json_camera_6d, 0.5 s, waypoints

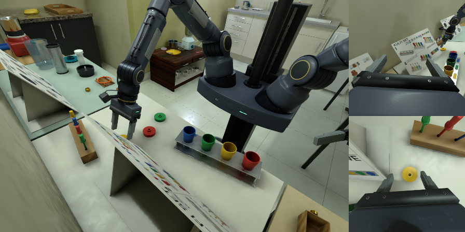R -199 58 638, -25 89 37, -81 -40 42, 75. L 345 75 330, -98 14 -14, -18 -33 93, 110. Base. Camera 1329, 5 -77 -64
{"right": {"position": [-0.199, 0.058, 0.638], "rotation": [-0.524, 0.195, -0.829, -0.814, -0.402, 0.419], "gripper": 0.075}, "left": {"position": [0.345, 0.075, 0.330], "rotation": [-0.087, -0.934, -0.345, -0.184, -0.326, 0.927], "gripper": 0.110}, "base": [0.000, 0.000, 0.000]}

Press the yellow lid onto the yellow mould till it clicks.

{"right": {"position": [-0.209, 0.059, 0.641], "rotation": [-0.522, 0.193, -0.831, -0.814, -0.404, 0.418], "gripper": 0.075}, "left": {"position": [0.345, 0.075, 0.330], "rotation": [-0.087, -0.935, -0.345, -0.184, -0.325, 0.927], "gripper": 0.110}, "base": [0.000, 0.000, 0.000]}
